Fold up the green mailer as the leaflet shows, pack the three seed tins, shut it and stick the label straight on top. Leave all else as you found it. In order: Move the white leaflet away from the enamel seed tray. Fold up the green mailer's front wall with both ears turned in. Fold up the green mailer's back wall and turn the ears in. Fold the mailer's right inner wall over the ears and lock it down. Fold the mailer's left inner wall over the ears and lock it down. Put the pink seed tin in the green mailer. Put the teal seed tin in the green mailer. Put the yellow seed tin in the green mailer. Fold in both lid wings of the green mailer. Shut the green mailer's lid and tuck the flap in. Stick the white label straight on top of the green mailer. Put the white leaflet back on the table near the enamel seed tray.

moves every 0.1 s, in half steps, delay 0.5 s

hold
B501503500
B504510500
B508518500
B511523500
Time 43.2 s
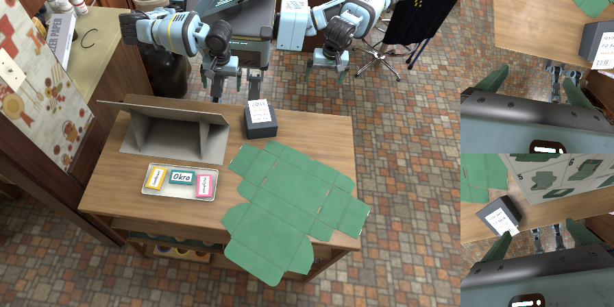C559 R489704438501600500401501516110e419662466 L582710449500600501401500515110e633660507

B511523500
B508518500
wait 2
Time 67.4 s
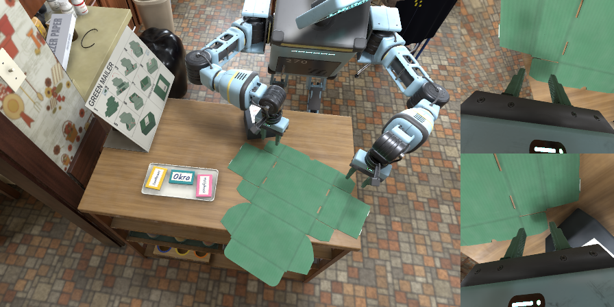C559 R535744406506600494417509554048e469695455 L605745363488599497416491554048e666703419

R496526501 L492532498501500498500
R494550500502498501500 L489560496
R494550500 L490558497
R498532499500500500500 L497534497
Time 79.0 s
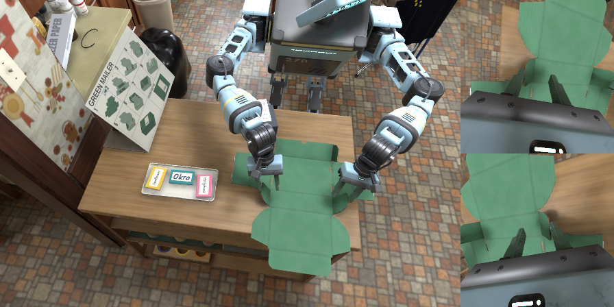C559 R530739354519591463403523507049e488691444 L588740347471591470405477523049e658695418

R527536494 L472536502
R518526502 L483526507
R512520502501500498500 L488520505
R507516498 L494518500502500501500
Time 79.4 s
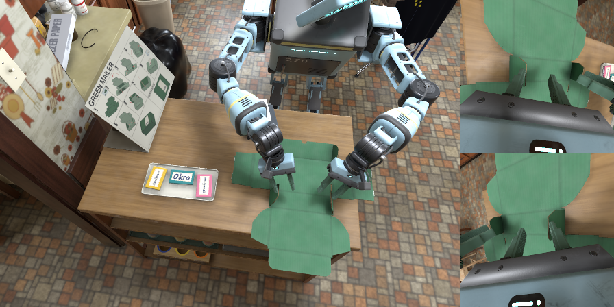C559 R543741354532587462406535501048e490694443 L576743350458586473411465528048e655697417

R503510497 L496512499
R501506498502500501500 L501506498
R494490498508502509500 L505490497505496489500
R484470499515506519500 L514470494509492478500
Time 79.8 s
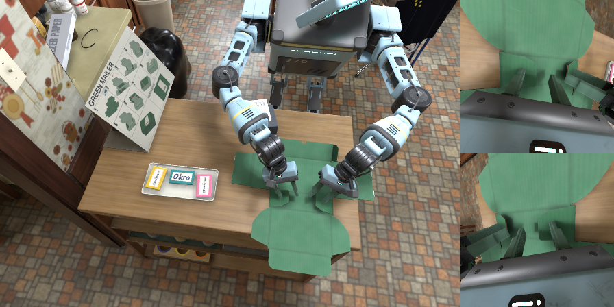C559 R548751353536585462408539500048e493702441 L571752350454585475412461528048e652705417

R465460504517508526500 L533460494509492471500
R451468508516510528500 L550466495510492468500
R447488509518508529500 L554488494511492466500
R449504509518508529478 L550504495506492466478e468476503
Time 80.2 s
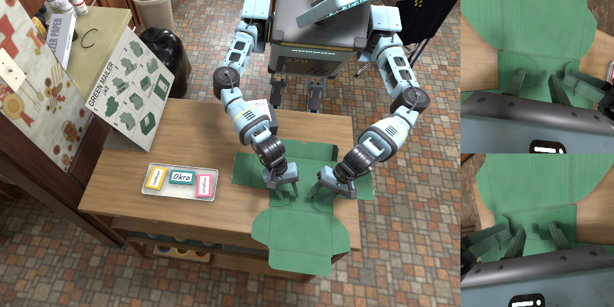C559 R548751352534587465407537501048e495701441 L571752350457587476411463527048e650704417

R455514511519506527500 L544514493498492472500
R465512512516504522500 L536512490489494480500
R481508509510502514500 L523508494491498489500
L509502499495500494500
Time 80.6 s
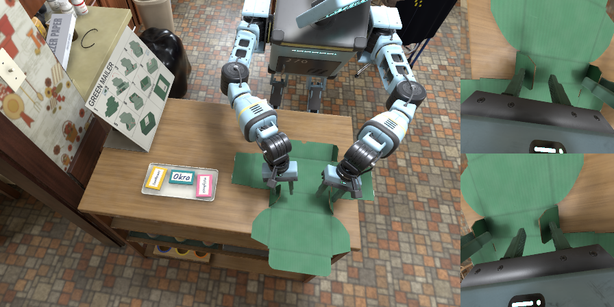C559 R539744354514596475402517511048e503694439 L580746348479596481403483519048e642696417

L500500500
R498500499500500500474
R500500500
hold
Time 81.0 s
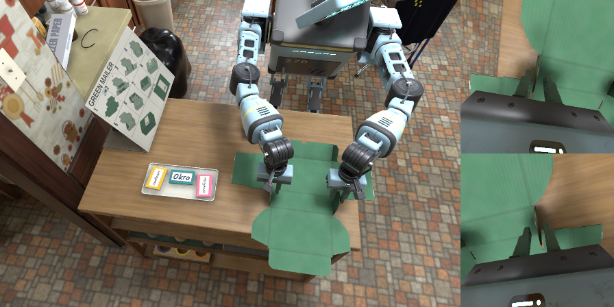C559 R531746356499599485401501515026e510694438 L587748347495597477401499515026e641694417

hold
hold
hold
R499500502489500503500e457484510 L499498496502500501500
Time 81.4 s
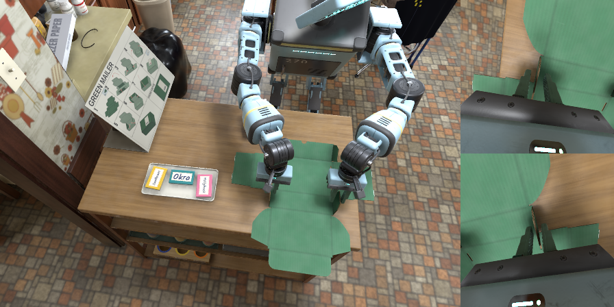C559 R531747356498599486401500515011e511694437 L588748347496597476401500515026e642694417

R500502506478500504500 L500496494504500499500
R498502512472500502500 L499494497506500500500
R500502513470500503500 L498494506506500500500
R502504515467500504500 L501494509507500498500
R502504515467498506500e446478525 L502492513507500498500
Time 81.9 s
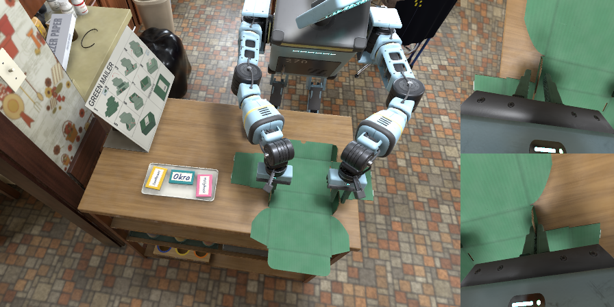C559 R531746356496599483401499515002e508693438 L588748346496597476401500515026e641694417

R502506515467498506500e457480522 L500492515506500500500
R502506515467498504500e465486518 L502494515506500500500
R502508513472498504500 L502496513507500498500
R502508507
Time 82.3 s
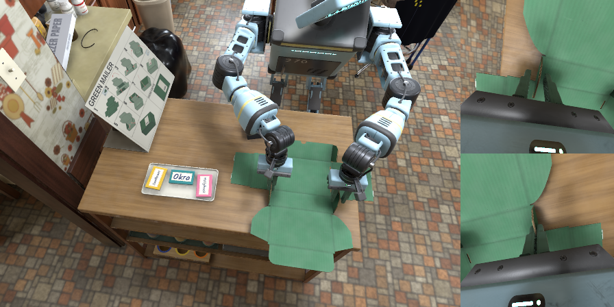C559 R531745358494592461401500516002e492688443 L588747347497598481401500515026e639693417

R501508503497500501500
hold
L500502500500500500474
hold
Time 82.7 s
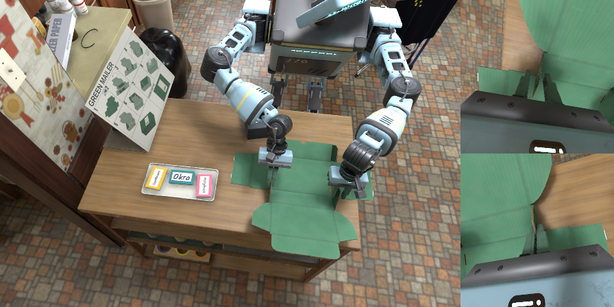C559 R532745362491579440401500515002e484684447 L588745351498599486401500515026e639692417

hold
hold
R498508499500500500524
hold
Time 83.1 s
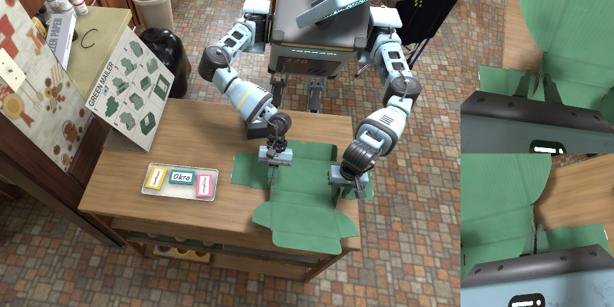C559 R532745362490578439401500516002e483684448 L588745351498599486401500515024e639692417

hold
hold
R500498500504500501500 L500500500496500501500
R501494498511500499500 L501502503487500500500
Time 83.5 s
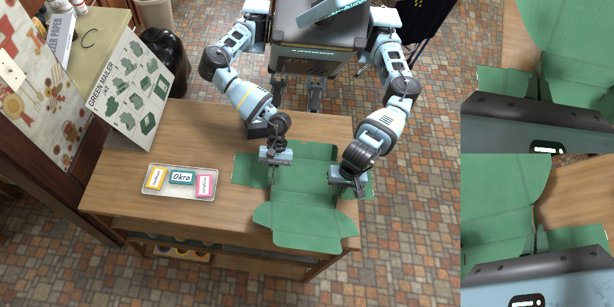C559 R532745362491579439401500515003e483684448 L588745351497599486401500516002e639692417

R501490498518500497500 L503502505480500502500
R501490498521500498500 L504504508480500502500
R501492498521500498500 L502504507480500502500
R501496503520500496500 L502506507480500502500
